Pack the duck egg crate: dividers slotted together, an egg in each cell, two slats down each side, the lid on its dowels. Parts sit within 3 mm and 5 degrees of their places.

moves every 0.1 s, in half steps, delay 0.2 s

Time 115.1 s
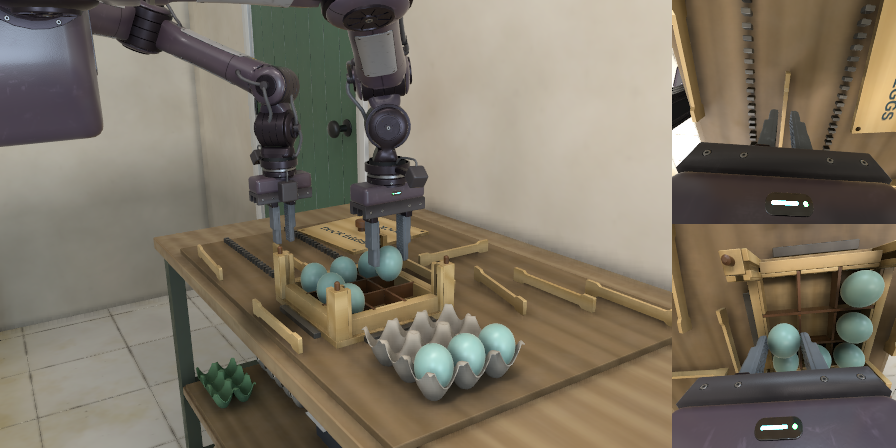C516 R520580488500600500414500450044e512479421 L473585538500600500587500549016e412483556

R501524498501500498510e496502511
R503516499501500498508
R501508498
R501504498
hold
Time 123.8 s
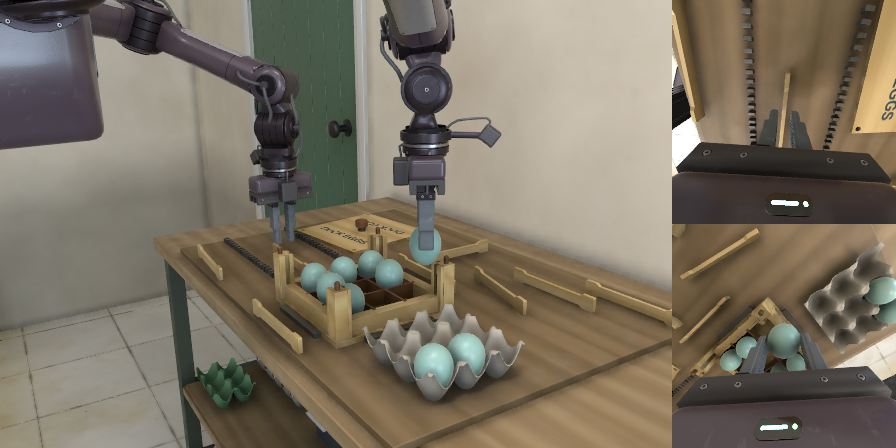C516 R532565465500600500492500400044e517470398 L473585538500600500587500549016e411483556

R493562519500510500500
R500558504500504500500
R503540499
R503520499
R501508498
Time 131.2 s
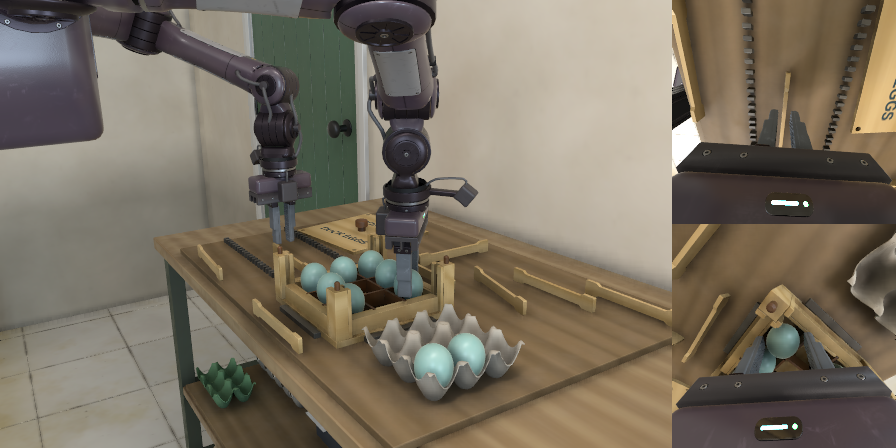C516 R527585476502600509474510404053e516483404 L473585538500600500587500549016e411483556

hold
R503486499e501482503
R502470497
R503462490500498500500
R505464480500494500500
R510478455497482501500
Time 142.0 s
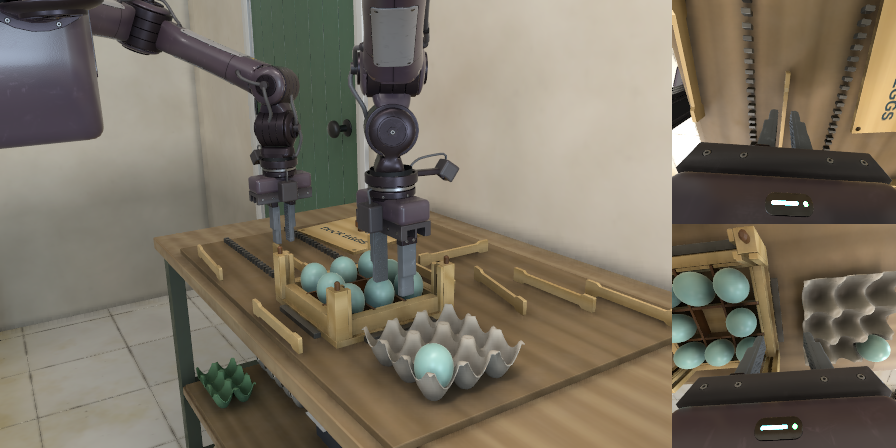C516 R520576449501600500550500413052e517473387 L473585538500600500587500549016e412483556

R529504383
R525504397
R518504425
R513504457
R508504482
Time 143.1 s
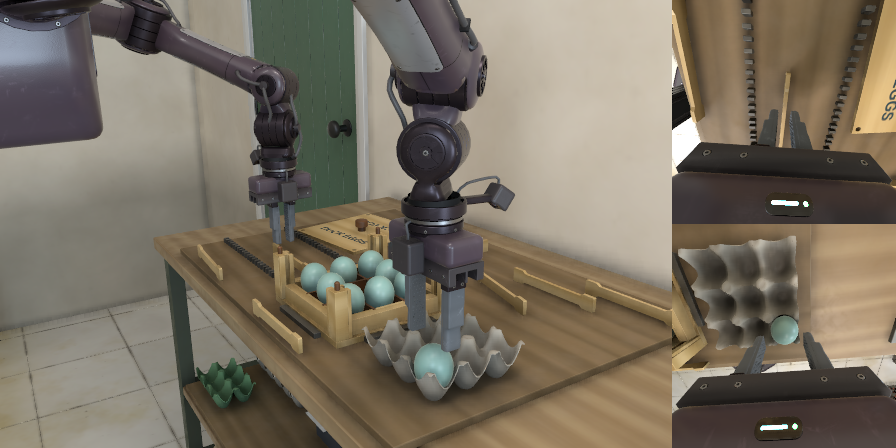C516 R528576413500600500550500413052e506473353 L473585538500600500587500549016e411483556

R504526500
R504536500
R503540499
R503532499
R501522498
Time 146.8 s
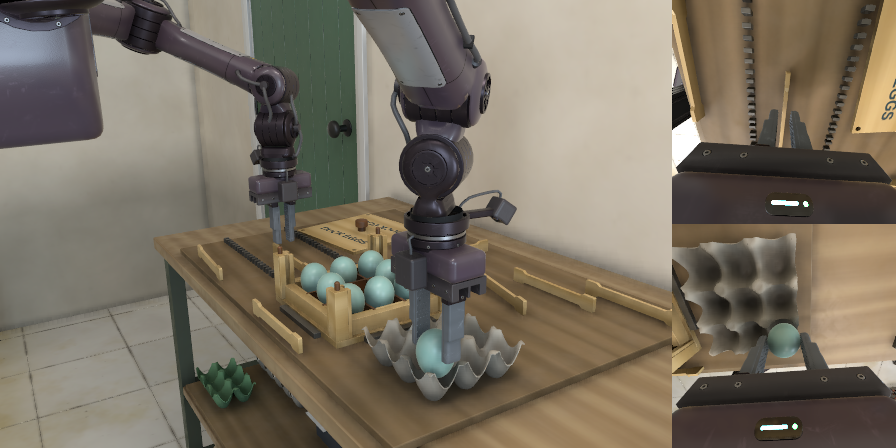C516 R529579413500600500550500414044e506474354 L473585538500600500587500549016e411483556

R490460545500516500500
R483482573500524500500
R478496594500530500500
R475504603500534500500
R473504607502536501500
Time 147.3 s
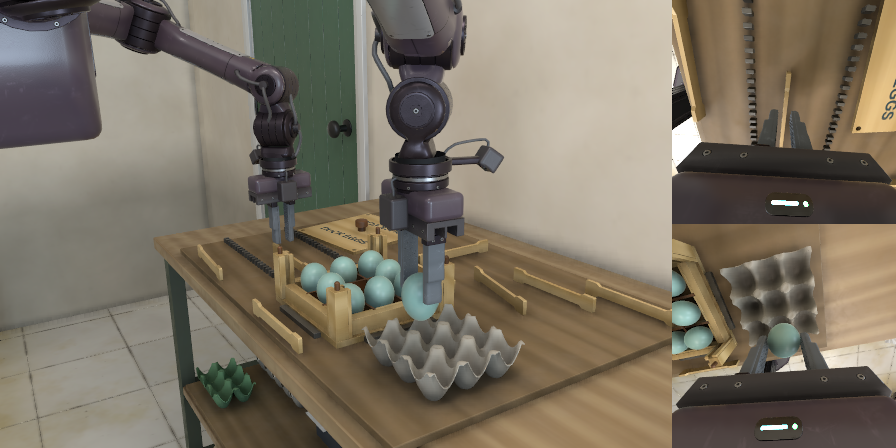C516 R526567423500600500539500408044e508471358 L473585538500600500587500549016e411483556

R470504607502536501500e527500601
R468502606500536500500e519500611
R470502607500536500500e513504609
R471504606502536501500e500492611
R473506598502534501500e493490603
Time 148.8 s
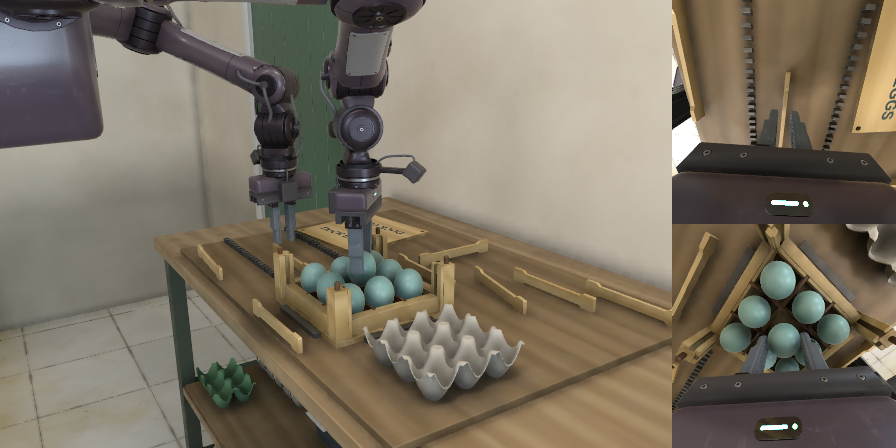C516 R509579481500600500474500403044e514479413 L473585538500600500587500549016e412483556

hold
R501500498
R500498500
hold
hold
R501508498
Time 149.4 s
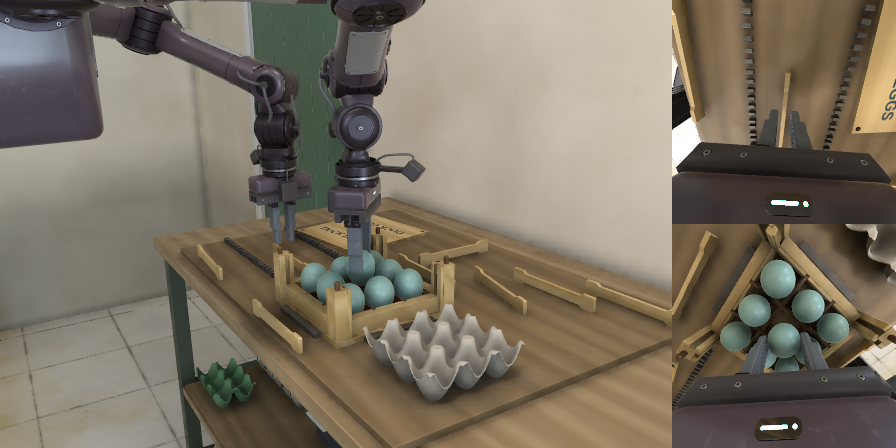C516 R509578481500600500474500403044e514479413 L473585538500600500587500549016e412483556

R501514498499500502500
R503520499
R503526499501500503500
R501528498
R501526498500500500510
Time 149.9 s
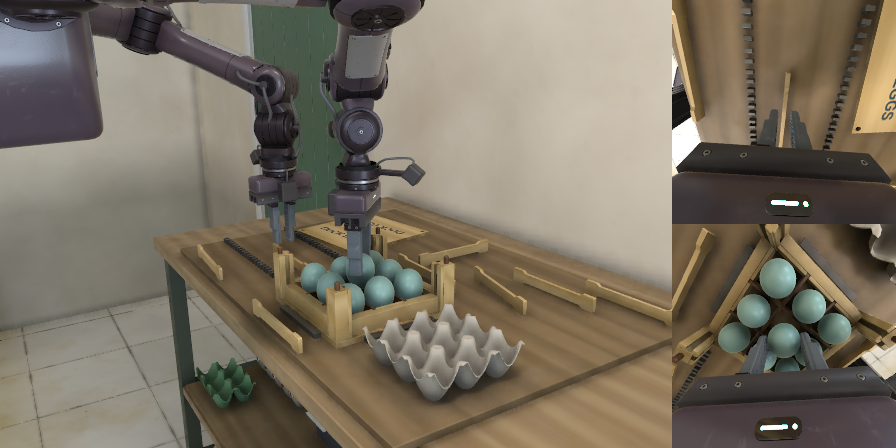C516 R509580481499600500474500403044e514480414 L473585538500600500587500549016e412483556

R503516499500500500508
R503510499
hold
hold
hold
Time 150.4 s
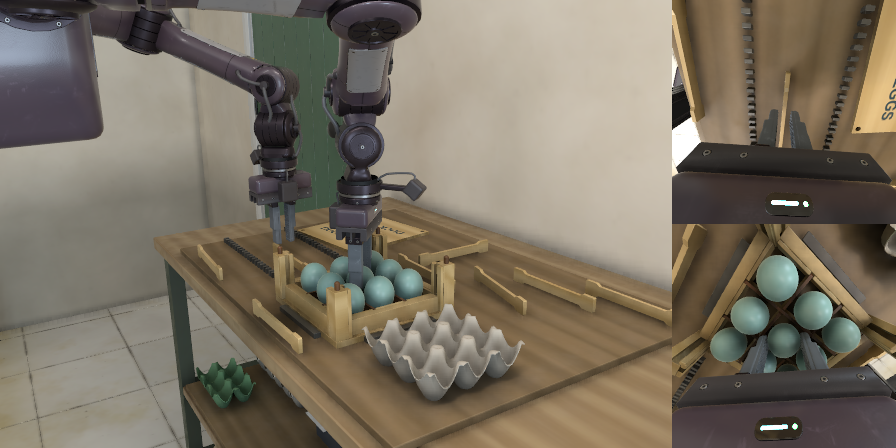C516 R509585481499600500474500403046e514483415 L473585538500600500587500549016e412483556

hold
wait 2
R501488498
R502472497500500500464
R496450491500506500500
R484436484500514500500
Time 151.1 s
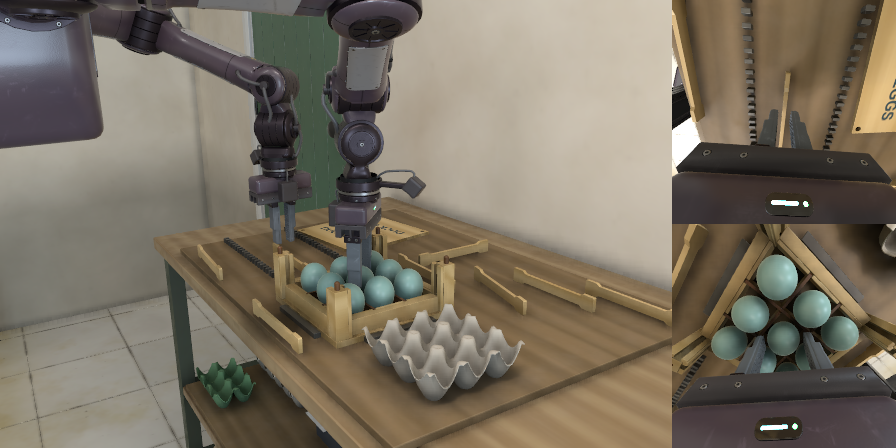C516 R509583481499600500474500403052e514482415 L473585538500600500587500549016e412483556

R465448465500528500500
R445470447500544500500e509478464
R428500428498558499500e507486465
R419528420498566499500e504512465 Le494500503
R423556425499562502500e502536473
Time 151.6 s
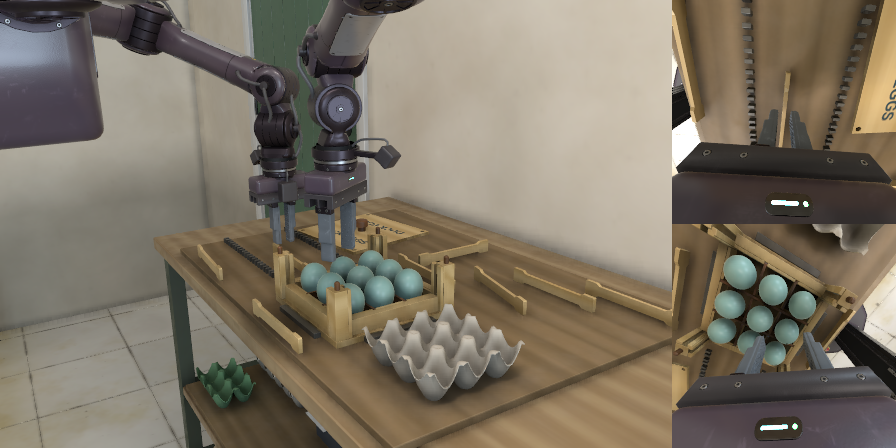C516 R499570472500600501449501414052e516476406 L473585538500600500587500549016e412483556

R437570438499554502500
R457560459500538500500
R476542477500522500500
R492522491
hold
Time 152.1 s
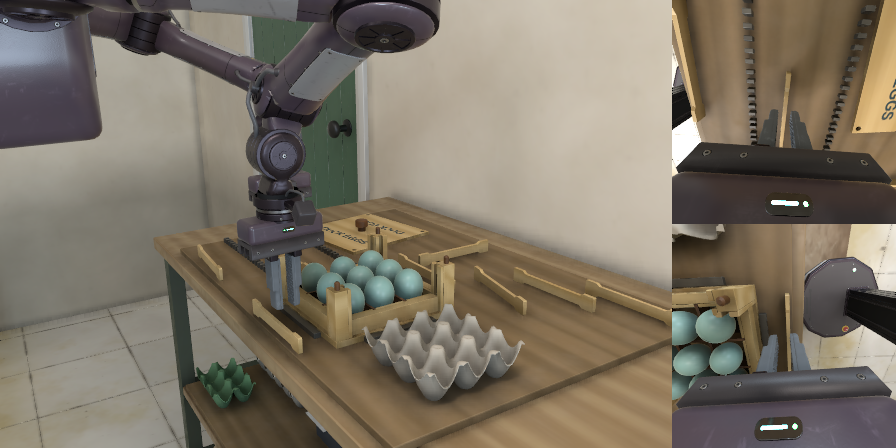C516 R481584455501600500415501448016e516485398 L473585538500600500587500549016e411483556

hold
hold
L503514499
L504528500
R503504499 L504538500
L502540501500500500484
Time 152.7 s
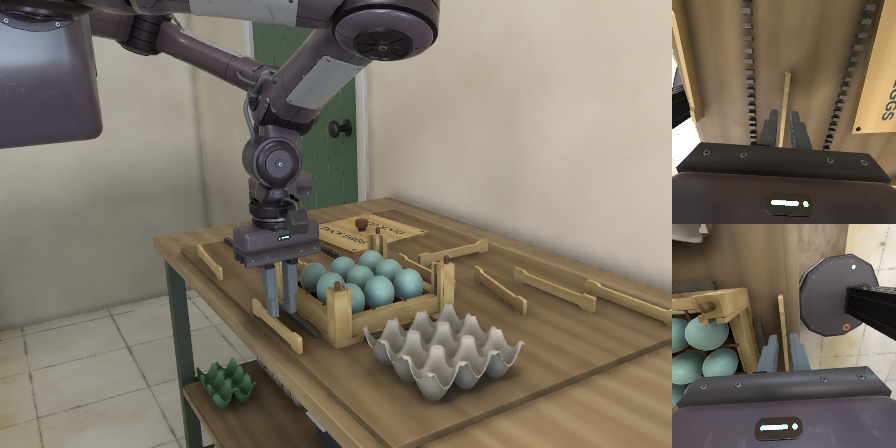C516 R480585455500600500414500449016e516486397 L473586538500600500587500549016e412484556

L503530499
L503516499
hold
hold
hold
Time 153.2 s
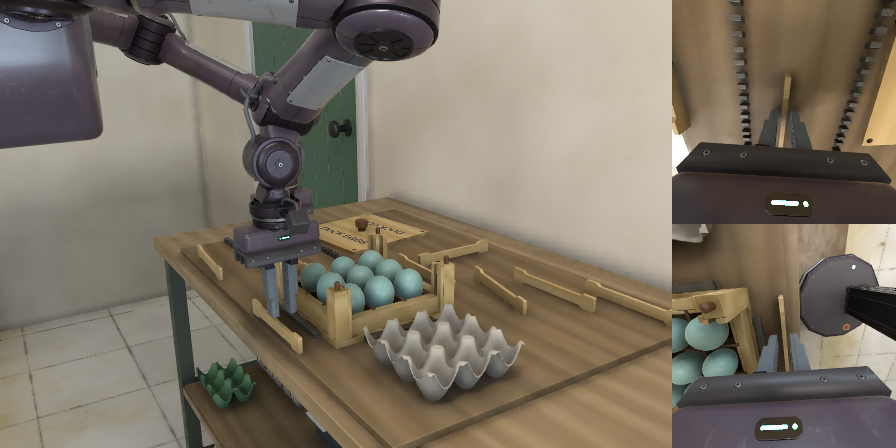C516 R480586455500600500414500449016e516486397 L473594538500600500587500549016e413488555

hold
hold
R503516499 L504488498502502501500
R503530499 L508470493502508501500
R504538498 L517446482500522500500
R504538498500502500484 L530426469499540502500
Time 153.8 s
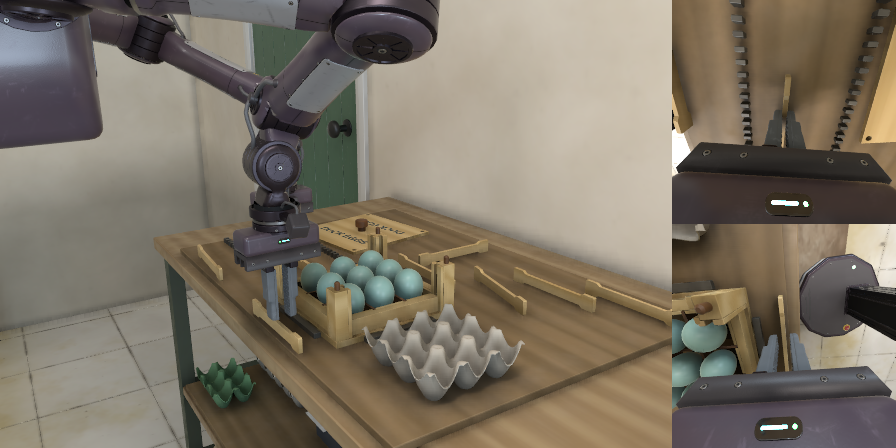C516 R480588455500600500414500449016e516487397 L474592538501600501588499547005e413487555

R503528499 L544416452499560502500
R503516499 L555418437499576502500e547448479
L561434431502584501500e559438467
L563452432502588501500e563438456
L563474432500588500500e559456451
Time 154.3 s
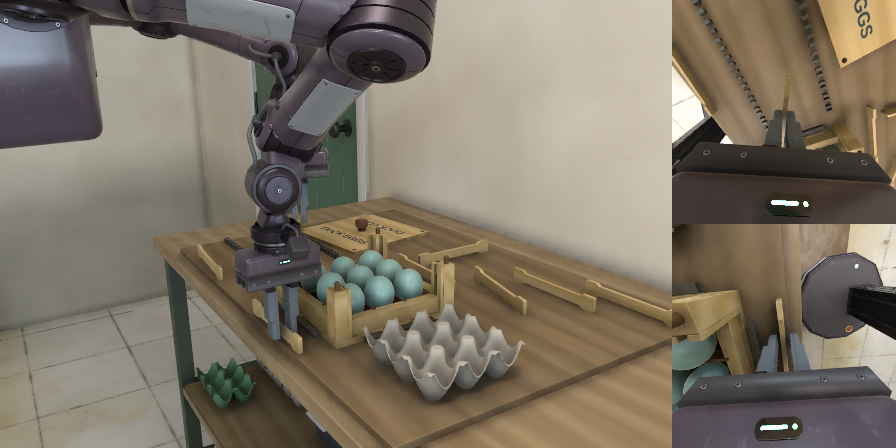C516 R480594455500600500413500450016e515491398 L484570526500600500600500496005e421477552

L562494434500586500500e556476447
L556502440500578500500e553488445
L550504446500568500500
L535510460500550500500
L522512478500530500500
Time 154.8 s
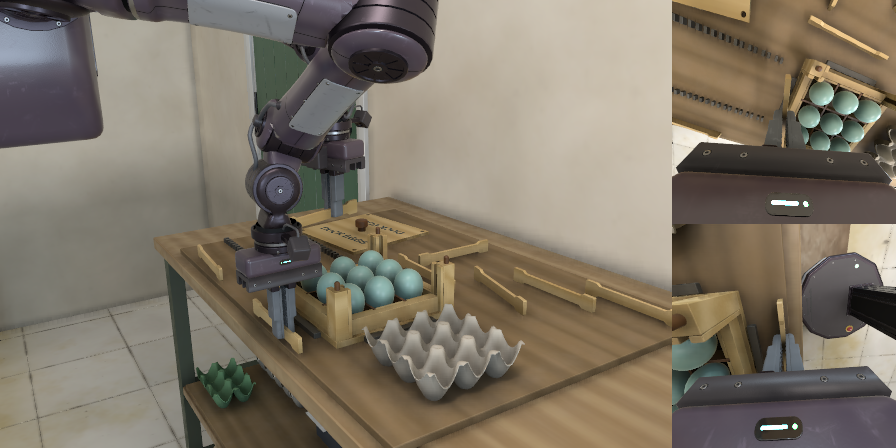C516 R480594455500600500413500450005e515491398 L500565508500600501567500425005e439467537

L511510490498514499500
hold
hold
hold
L503512499503500499500
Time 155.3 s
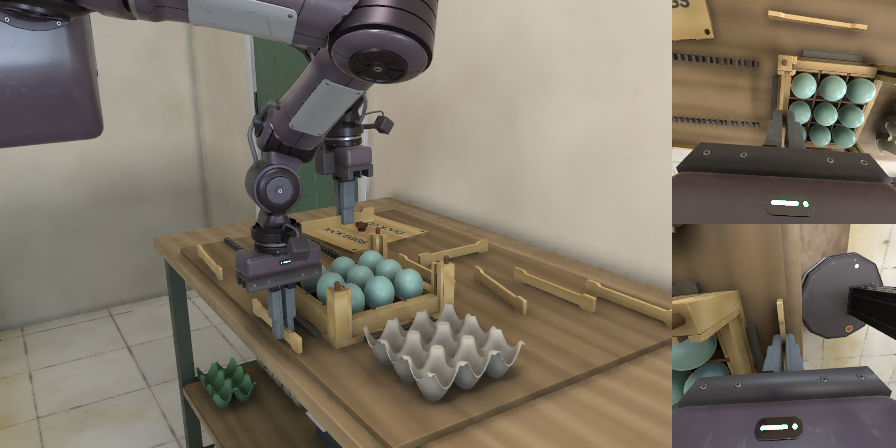C516 R480594455501600500413500450005e515491399 L503567503501600500550500413005e443467531

L504524500504500498500
L504528500
L503528499
L503530499
L503526499
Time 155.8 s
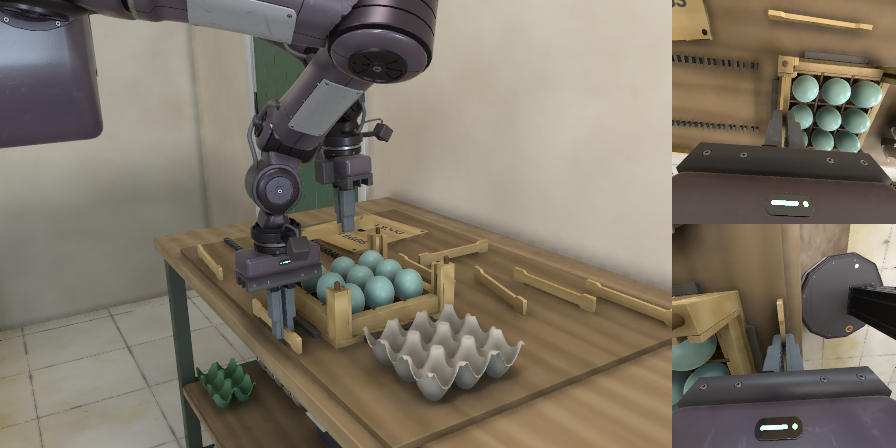C516 R480594455500600500413500450005e515491399 L504571504502600502550500413005e444469530

L503516499
L503508499
hold
hold
L503510499499500502500
L503518499497500505500
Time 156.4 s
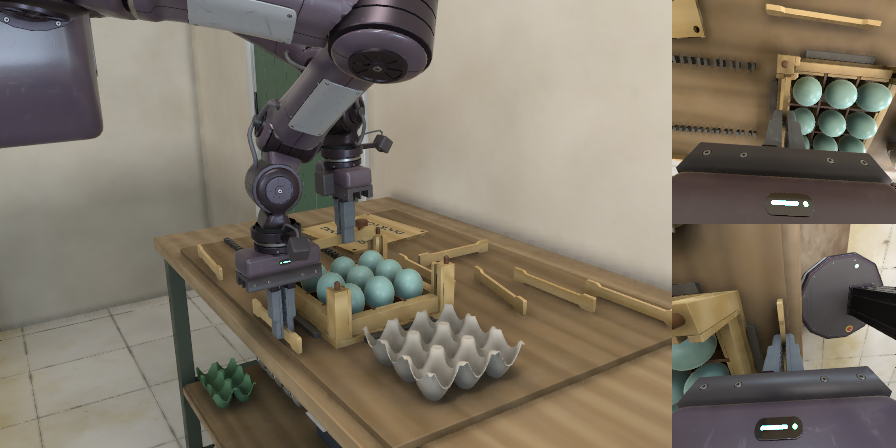C516 R480594455500600500413500450005e515491399 L503575503502600502550500413005e444472530

L503526499
L503530499
L503530499
L503528499
L503526499
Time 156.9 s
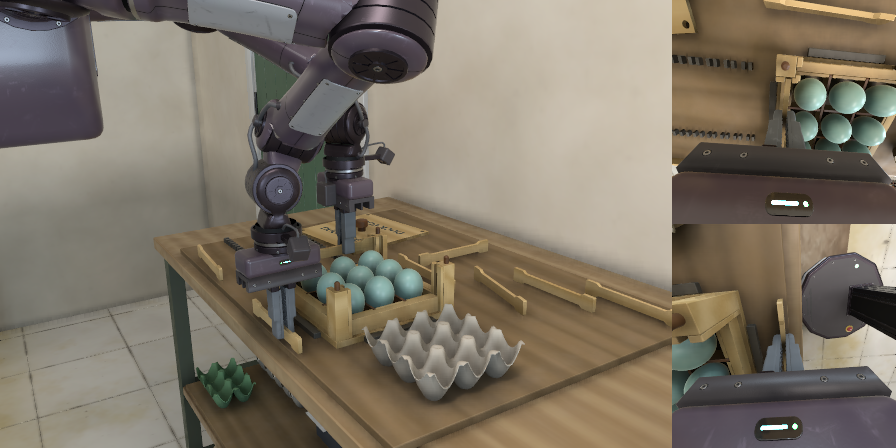C516 R480594455500600500413500450005e515491399 L503580503500600500550500413005e445475528

L503522499500500500510
L503516499500500500507
L503510499
L503506499
hold
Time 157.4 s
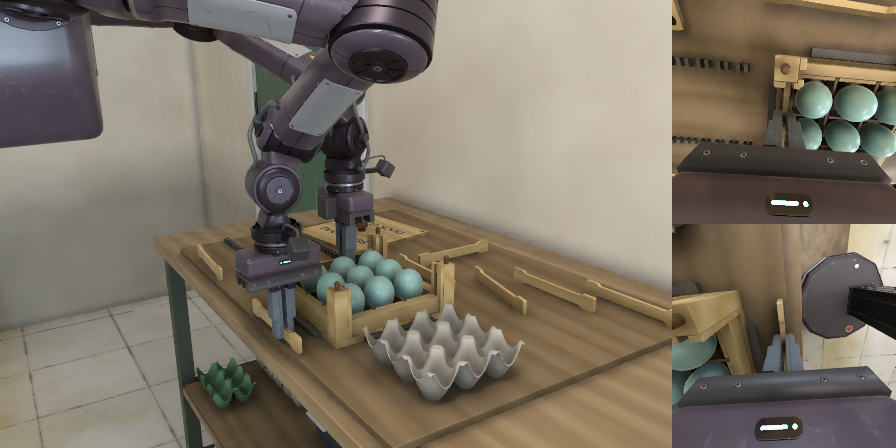C516 R480594455500600500413500450005e515491399 L503586504500600500550500413005e446479527

hold
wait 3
L503490499
R503502499 L502474501500498500504
R503490499 L496462502500496500500
R503474499 L489458507500490500500
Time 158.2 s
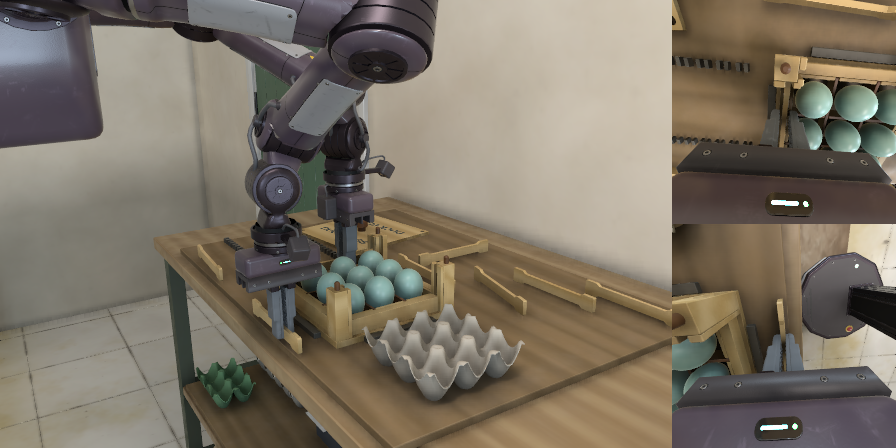C516 R480594455500600500413500450005e515491399 L503585503500600500550500413012e446478527

R503450499 L468472516500478500500
R503432499e508458498 L443490530500464500500
R512422507e508446502 L419500541500448500500
R524422519e507432508 L402504549500438500500
R543434530e504434514 L395504552499434502500
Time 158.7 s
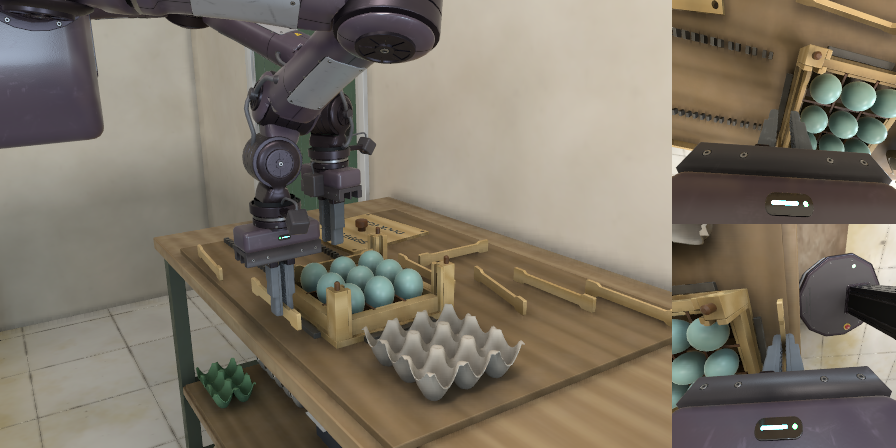C516 R481585455500600500413501450005e516485397 L498576506500600500561500421016e439473537

R555454537 L393504553499432502500
R549476531 L395504552499432502500
R535492520 L398504552500432500500
R518502508 L396510551502432501500
R508504502 L395520550501432503500
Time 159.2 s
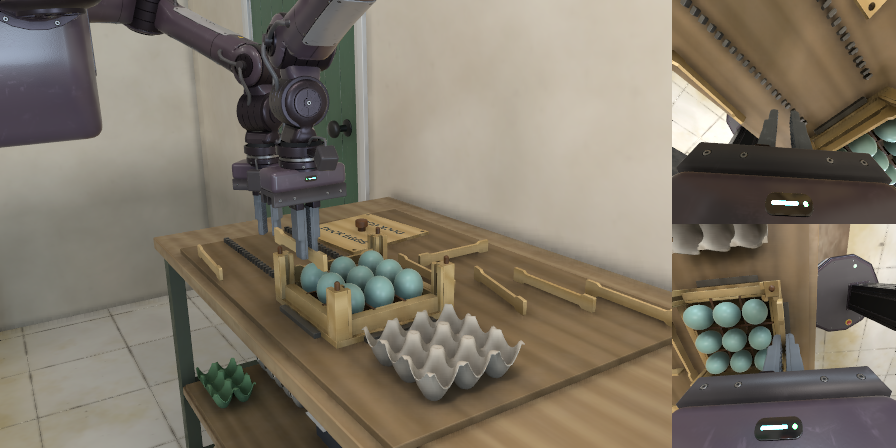C516 R490567462500600500413500450005e517473398 L469576521501600500595499470016e412475557

L403534548499438502500
L419542543500448500500e406510503
L443538530500464500500e434504498
L469524517500478500500
L489514507501490503500
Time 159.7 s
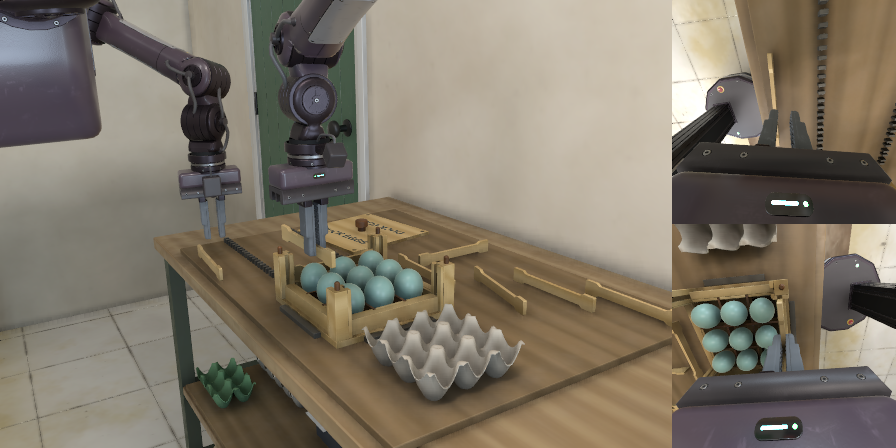C516 R492567464501600500413500450005e517473399 L439582536500600500593499536016e382478563

L499506502
hold
L503502499500500500500
R502504501 L503502499
R503512499498500499500
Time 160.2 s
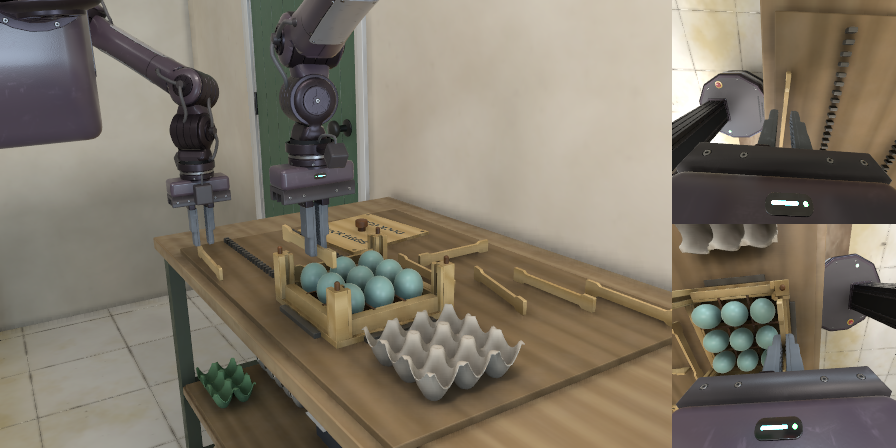C516 R493567464500600500413500450005e517473399 L434585538500600500589500545016e378478563

R504522500495500497500
R504528500
R503530499
R504530498e498502515
R504526498e498500515
